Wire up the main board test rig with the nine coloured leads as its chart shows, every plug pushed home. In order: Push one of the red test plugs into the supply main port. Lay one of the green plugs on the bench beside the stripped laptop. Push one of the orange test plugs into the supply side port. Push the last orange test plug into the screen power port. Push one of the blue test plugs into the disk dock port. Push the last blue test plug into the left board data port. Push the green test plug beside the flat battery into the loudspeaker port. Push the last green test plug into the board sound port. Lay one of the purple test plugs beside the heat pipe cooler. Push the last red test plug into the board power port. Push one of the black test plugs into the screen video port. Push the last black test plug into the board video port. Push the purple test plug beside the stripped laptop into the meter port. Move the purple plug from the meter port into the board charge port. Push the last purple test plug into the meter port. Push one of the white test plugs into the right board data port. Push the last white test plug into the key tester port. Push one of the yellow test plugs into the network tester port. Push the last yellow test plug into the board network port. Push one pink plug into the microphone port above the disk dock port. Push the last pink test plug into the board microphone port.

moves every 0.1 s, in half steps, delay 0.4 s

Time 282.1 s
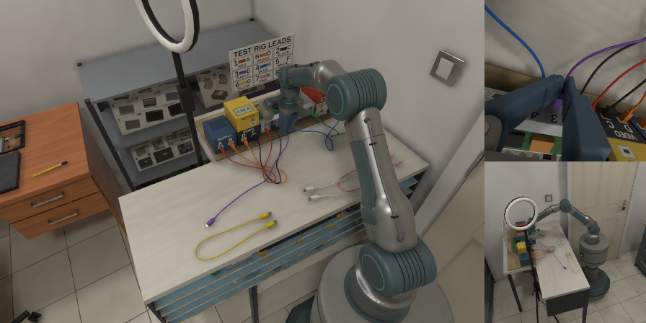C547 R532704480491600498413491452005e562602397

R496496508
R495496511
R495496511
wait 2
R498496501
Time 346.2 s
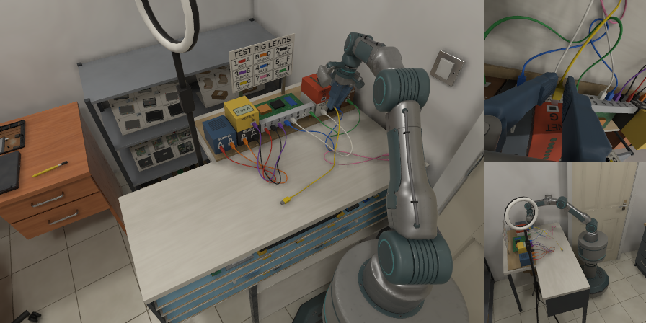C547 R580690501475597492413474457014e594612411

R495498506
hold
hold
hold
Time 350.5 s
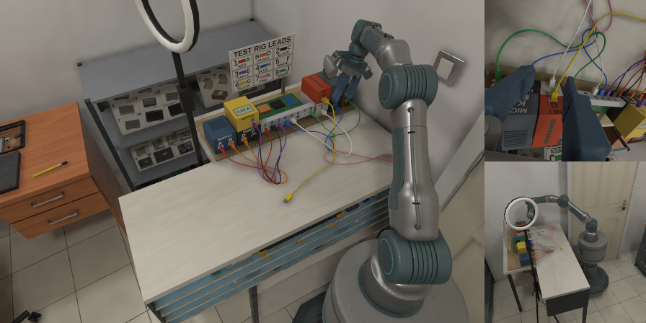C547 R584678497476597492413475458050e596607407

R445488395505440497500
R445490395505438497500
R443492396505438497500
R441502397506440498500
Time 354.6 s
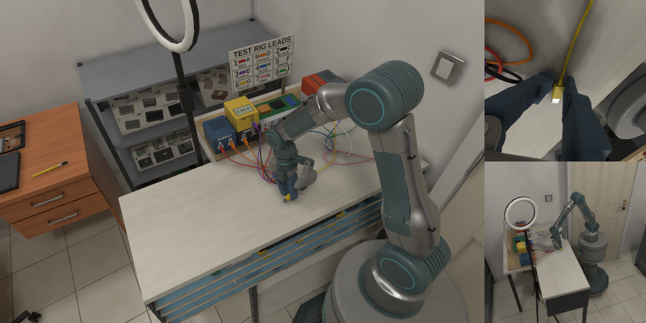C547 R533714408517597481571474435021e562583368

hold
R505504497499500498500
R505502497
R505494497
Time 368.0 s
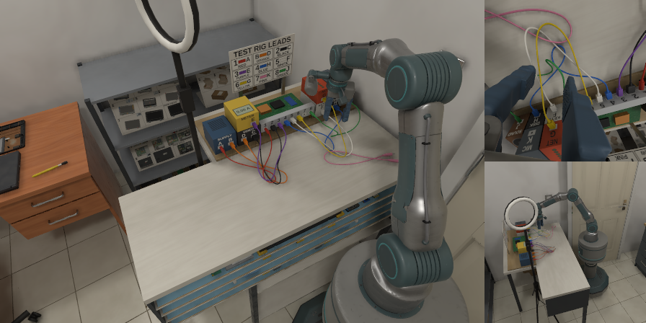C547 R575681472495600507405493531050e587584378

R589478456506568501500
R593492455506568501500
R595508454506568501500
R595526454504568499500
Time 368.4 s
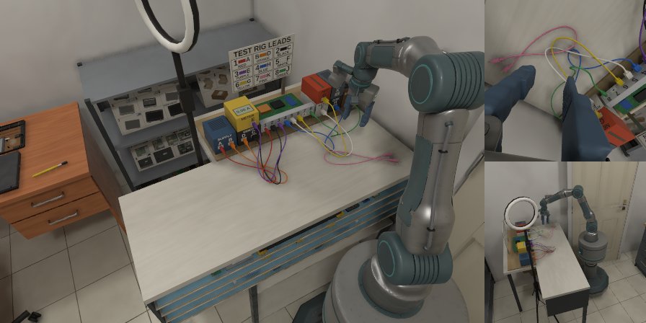C547 R592675464496599512433488573050e593578366

R593542455506566498500
R585550458505560497500
R573550462505552497500
R557542470502540496500
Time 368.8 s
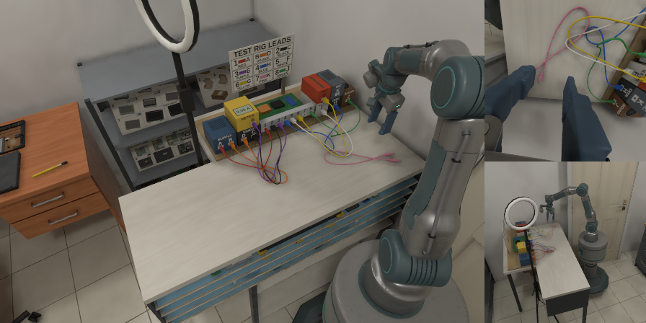C547 R612677455501599517477484596050e597575358

R543532478502528496500
R523516487501516497500
hold
hold
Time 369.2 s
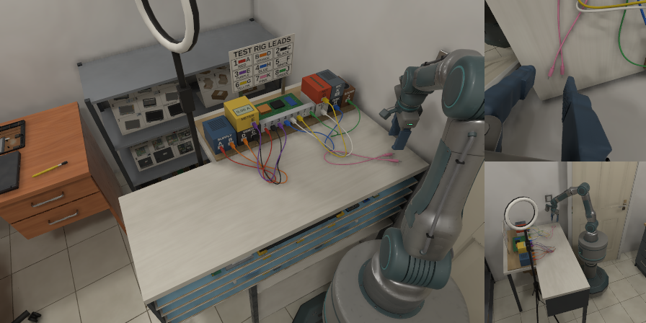C547 R628687448509598518515481597050e600575357

hold
R499500498
R499508498e501510502
R499524498e500528500
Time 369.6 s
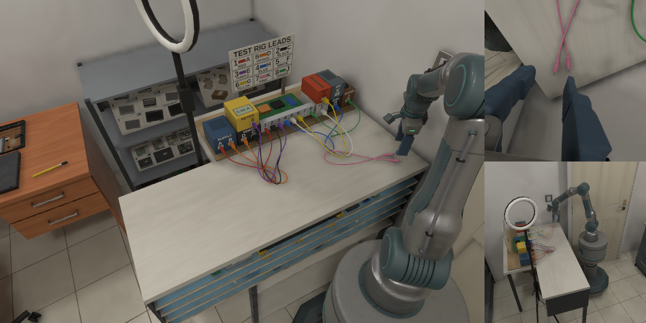C547 R631689446511598517522481596050e600576358

R499538498e500542500
R499544498e501546502
R501542497e500544500
R499532496e499538498
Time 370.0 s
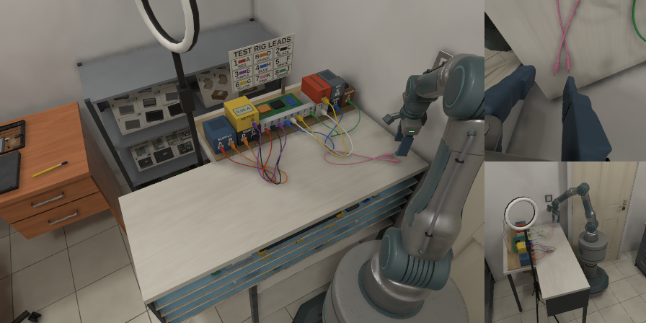C547 R631692447511598517522481596050e601578358

R498516497e499522498
R499502498
hold
hold
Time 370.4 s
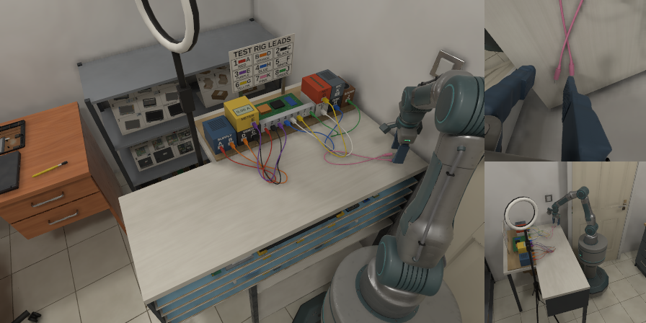C547 R631702447511598517522481596050e601587358

hold
R498512494514496500463
R496528491527494501500
R496528488530494501500
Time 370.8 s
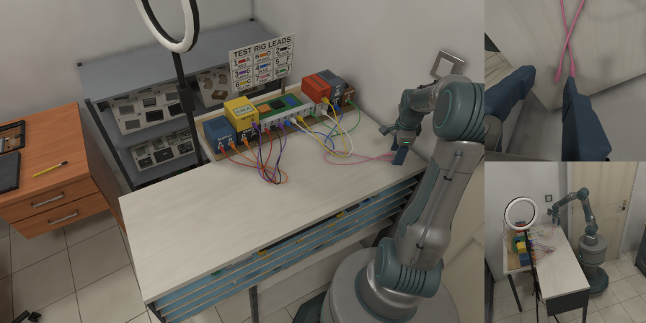C547 R631702447511598517522481596050e601588358

R499524491524496500500
R502524499514498500500
R502524506
R502522506
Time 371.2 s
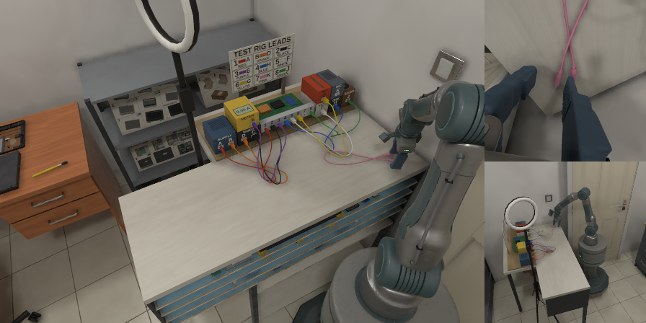C547 R631707446510594531519467592029e600587354

R501518504
R501512502
R501508502
R501506502
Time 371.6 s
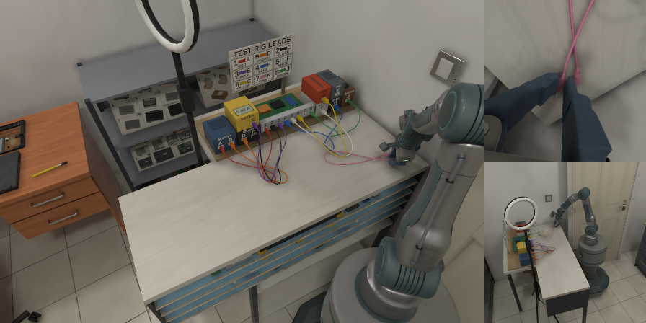C547 R631712447510592537518461590013e602588356

hold
hold
R501506502502500499495
hold
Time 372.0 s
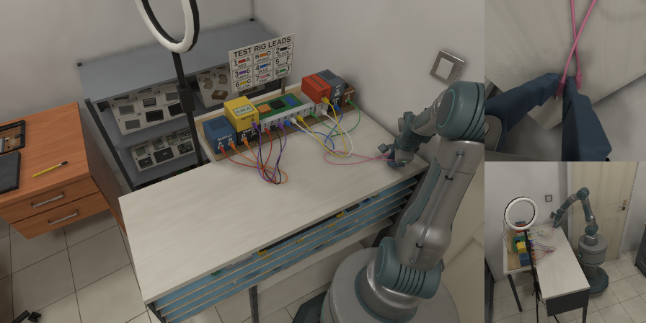C547 R632714447509592537518462591013e602588358

hold
R500504500
R500498500
R500490500500500500497
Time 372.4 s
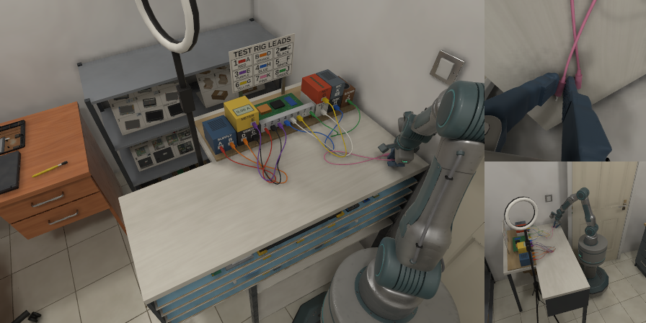C547 R632714447509593537518462591010e602589359

R500474500
R499456496
R499452496
R501458497
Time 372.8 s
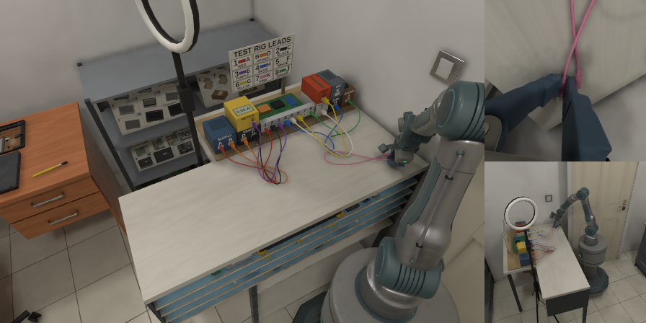C547 R632714448509592537518462591008e602588358

R501472497
R499484498
R499494498
hold
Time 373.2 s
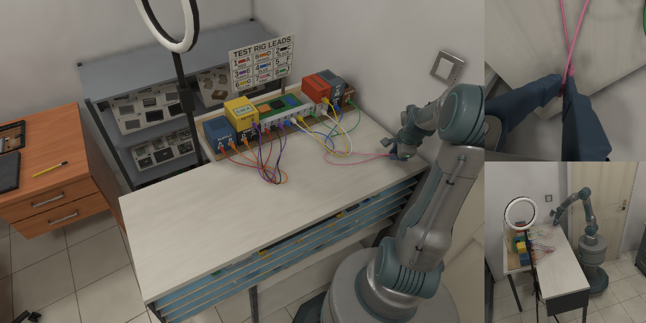C547 R632705447509592537518462591008e600587353

hold
R501494497
R501480497e500482500
R499462498e500464500
R499450498e500454500
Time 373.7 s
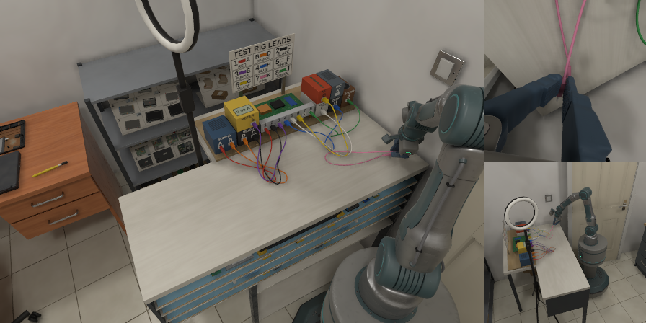C547 R632704448509592537518462591008e600587352

R498450497e500456500
R498458497e499458503
R499472498e502468506
hold
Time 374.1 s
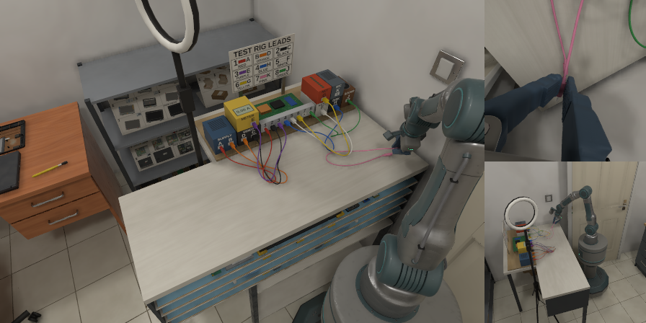C547 R632697447509592537518462591008e600581351

hold
R499498496
hold
hold
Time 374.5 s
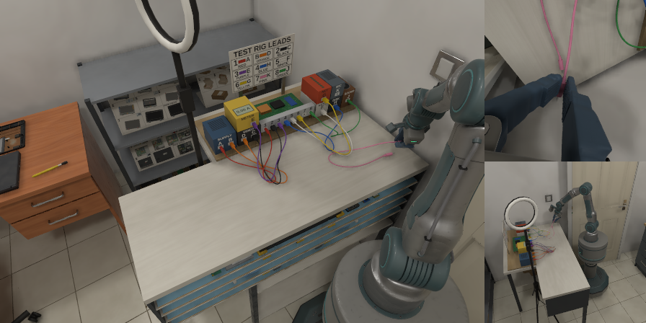C547 R632691448509592537518462591008e600574352

R484492511500478500500
R467488525500454500500
R454482536500438500500
R449478542500430500500
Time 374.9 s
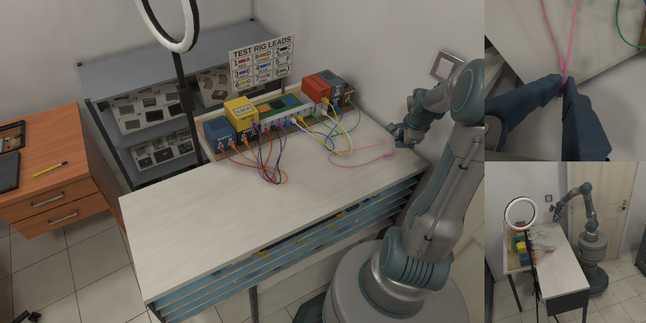C547 R632691447509592537518462591008e600574352

R446470549500426500500
R444466553500426500500
R443462559500426500500
R443460561500426500500
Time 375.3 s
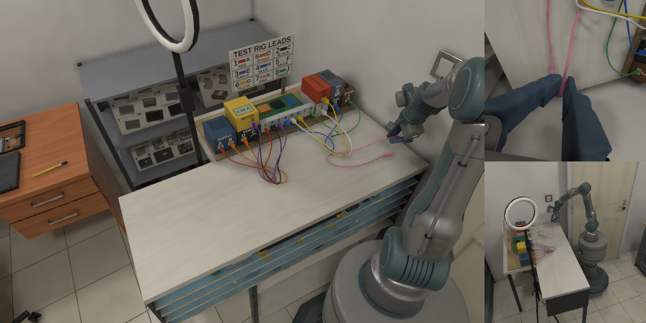C547 R623688455494592538480462590008e601575356

R448460562502428496500
R454460561506432491500
R462464560513440484500
R472470558523448477500
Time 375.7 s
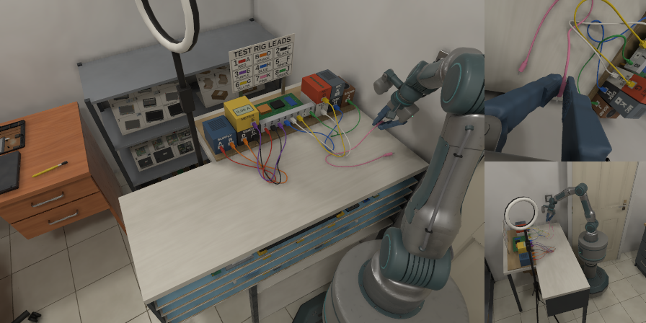C547 R611681467477593529436463567008e603579366

R483478556531454471500
R490486556533456470500
R493504556518450470500
R494522555498444470500
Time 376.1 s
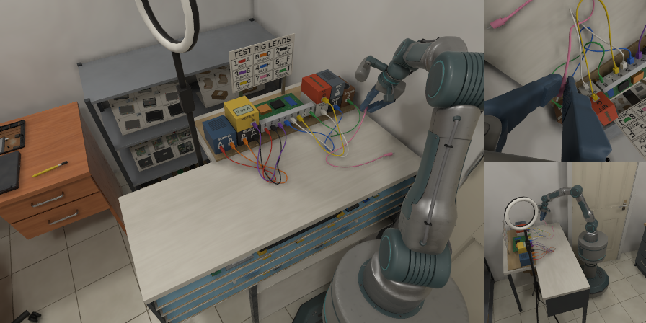C547 R603675480476594526409469528008e601583375

R494538551477444467500
R495544545465452466500
R490548548464462469500
R486550553472472473500
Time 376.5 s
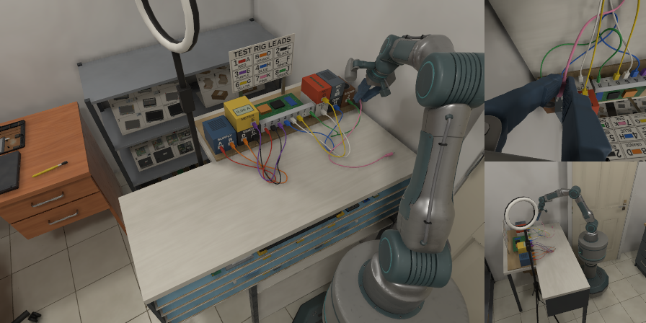C547 R601676492485594530401488489008e599587382

R482542549486484483500
R484528537495494493500
R491510518
hold
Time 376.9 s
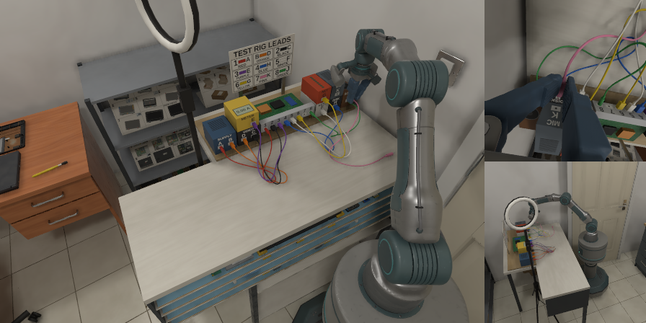C547 R599686504502600504408504460008e595606406

hold
hold
R496498501
R491498504501502502500
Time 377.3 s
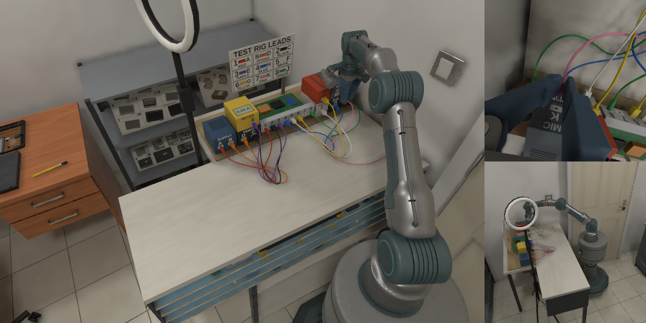C547 R597691509505600502410505458008e593614413

R488496508
R492496510
R494498509
R496498505
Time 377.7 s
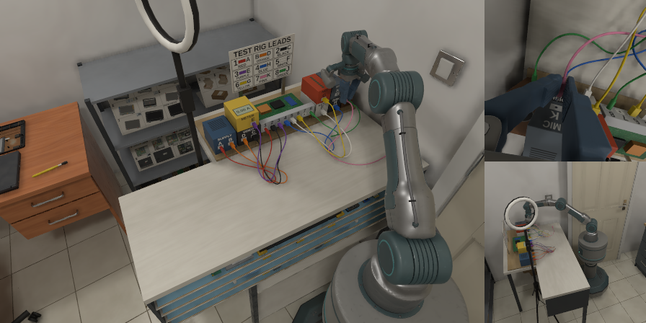C547 R596691510504600502409505458008e593615413

R496496505
hold
R498496501
hold
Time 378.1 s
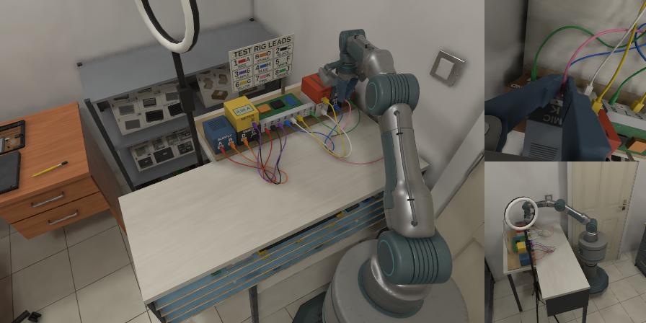C547 R595691512504600502409505458008e592618415

hold
R497496502
R496496505
R496496508
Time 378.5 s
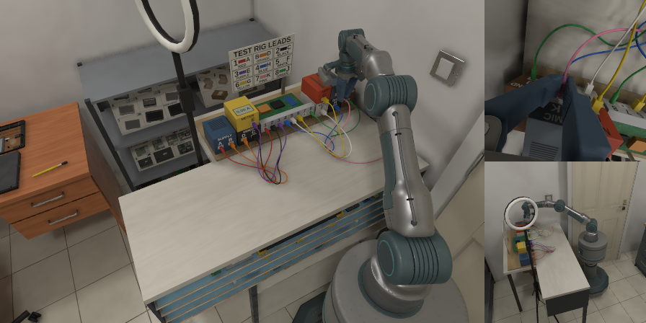C547 R595691512504600502409505458008e592619416

R497496507
hold
hold
hold
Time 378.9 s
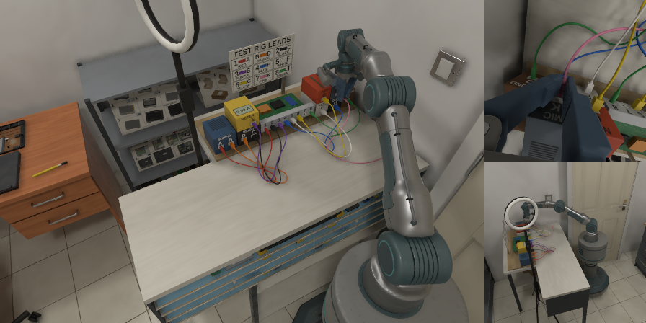C547 R594691513504600502409504458008e592621417

R500494500503500501509
hold
hold
hold
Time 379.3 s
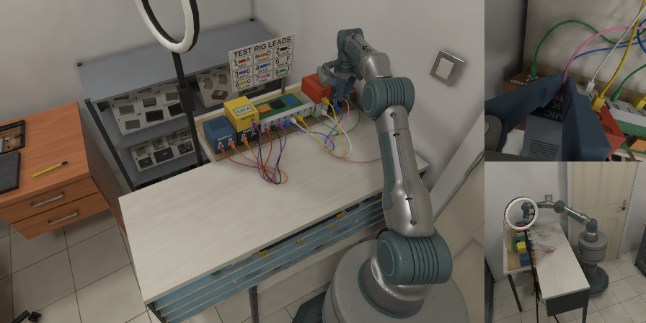C547 R594691514504600502409504458008e592621417

hold
hold
R501500494503500501500
R502506489507498503500
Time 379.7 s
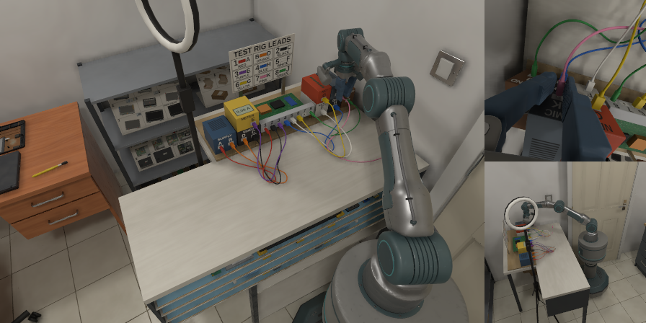C547 R594691514504600503409504458017e592621417

R504508485508498504500
hold
hold
hold
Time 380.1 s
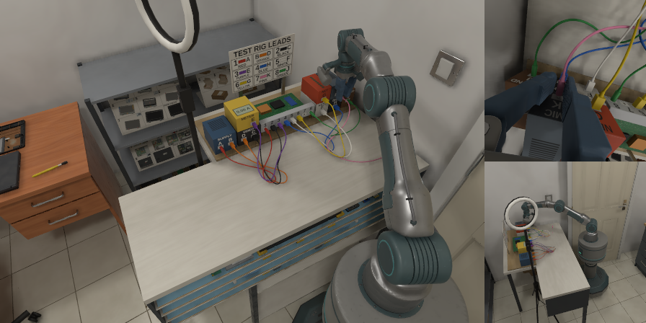C547 R594692514503600505410505458017e592618415

R498498497
R499498496502500499483
hold
hold
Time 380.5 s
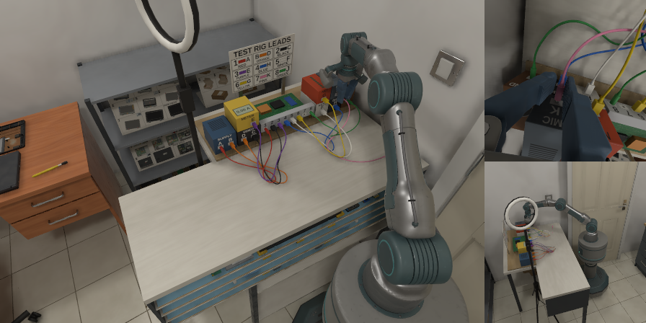C547 R594692513501600507410504457017e593616413

R498496497
R496496498497500499500
R496494501496500498500
R495494503498500497500
